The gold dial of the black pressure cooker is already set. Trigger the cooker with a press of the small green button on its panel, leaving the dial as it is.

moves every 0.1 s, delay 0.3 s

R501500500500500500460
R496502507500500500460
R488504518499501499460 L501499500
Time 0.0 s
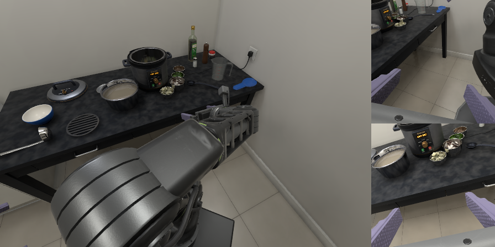C549 R507607367459558570589507545110e482537261 L393609266552549570567527431110e420547170

R481508529
R475510538499501499460
R472512542499502498460
R471512543500502498460
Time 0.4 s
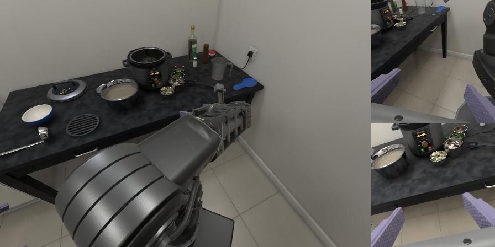C549 R505608370460559570589507545101e483537262 L393609266552549570567527431110e420547170

R471512543500501499460
R472512543499502499460e512495536
R472512543499502498460e510497539
R472512543500502498460e512499540
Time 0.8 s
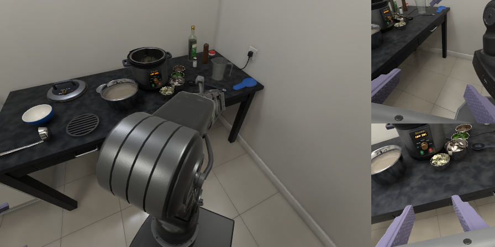C549 R491614391463562569590506543060e489534272 L393609266552549570567527431110e420547169

R471512543500502499462e512503543
R472513543499501499500e510506544
R472513543500501498500
R473514543500502498500
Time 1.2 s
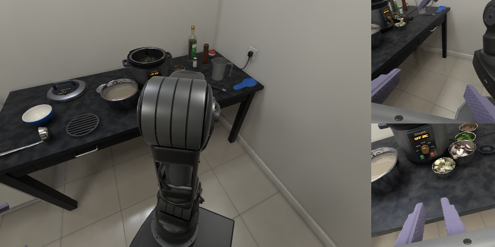C549 R478621410466564569591504541024e495532289 L393609266552549570567527431110e420547169

R477512535
R485507525500501499500
R489504519
R490504518500501500500
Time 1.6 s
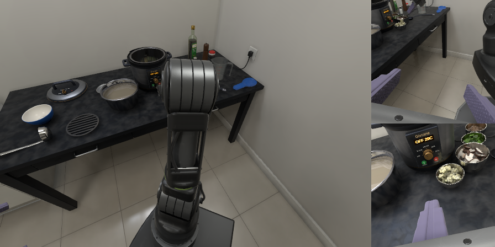C549 R466627428469566568592503540000e499536309 L393608266552549570567527431110e421547169

R489505518
R487507520500501500500
R485510523500501499500
R484511525500501499500
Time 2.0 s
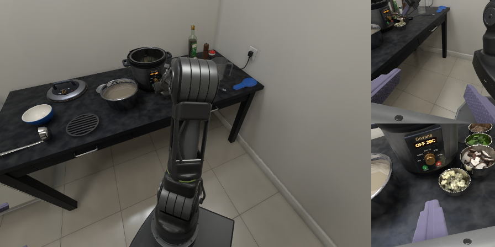C549 R460630437470567568592503539000e501541320 L393608266552549570567527431110e420547169

R485513527499501499500
R485516530499502498500
R486516528
R489514522500501499500
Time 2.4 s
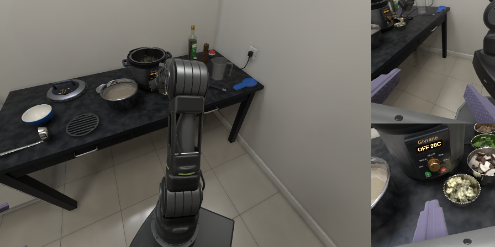C549 R453635448471568567593502538000e498547331 L393608266552549570567527431110e421547169

R495509514
R498503505
hold
hold
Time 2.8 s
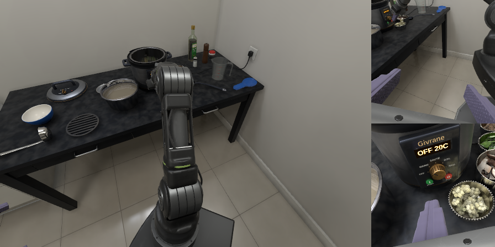C549 R447643460474570567593500536000e490556341 L393608266552549570567527431110e421547169

hold
hold
R502497499
hold
hold
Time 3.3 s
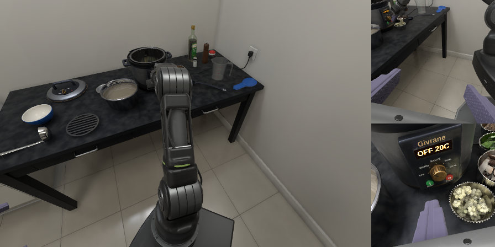C549 R447643461474569567593500536000e488558343 L393608266552549570567527431110e421547169

hold
R498507504
R496514510e488513511
R494518515e484518513
R492515517
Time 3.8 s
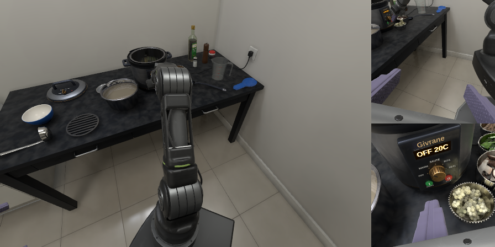C549 R447643461474569567593500536000e489558343 L393608266552549570567527431110e421547169

R493511516
R493506515e486518509
R494502513e487516507
R494499510
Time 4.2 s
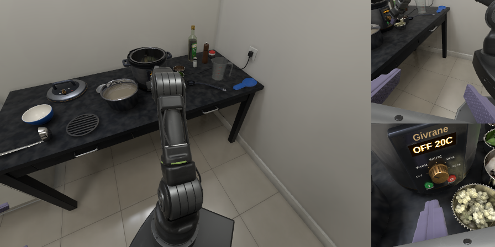C549 R444650467474570567593500536000e483566348 L393609266552549570567527431110e421547169

R498498507
R498498505
hold
hold
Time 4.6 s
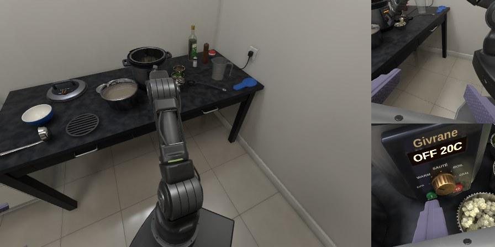C549 R441652473474570567593500536000e479573352 L393609266552549570567527431110e421547169

hold
R504498491e499490495
R509497480e503478488
R513491470e511469482
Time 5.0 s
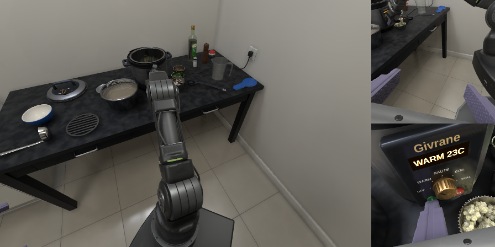C549 R441652475474570567593500536000e478574353 L393608266552549570567527431110e421547169

R515484464500500500540e515464477
R513474462499500500540e515463472
R511466463499500500540
R507458468500500499540
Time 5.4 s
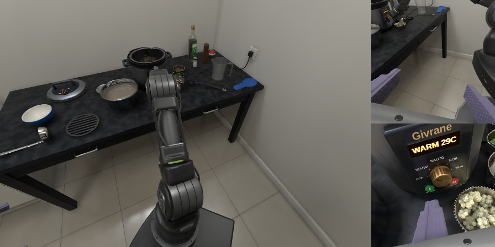C549 R444651467474569567593500536000e481566348 L393609266552549570567527431110e421547169

R504451474500500500540e501472465
R501449479499500500540
R500450482499500500540
R501459487499501500540
